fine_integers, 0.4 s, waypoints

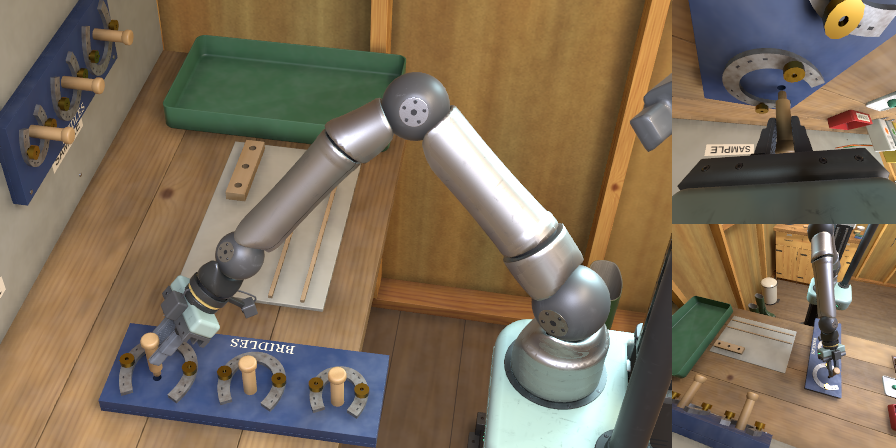R 685 103 95, 58 40 -71, -56 83 0, 20. Base. Camera 197 1073 1373, 14 -71 -69, -98 -19 0
68469,10306,9470,-6977,22686,2959,2048,0,0,0

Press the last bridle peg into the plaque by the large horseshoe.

68469,10306,9070,-6963,22698,2963,0,-1,-54,-1
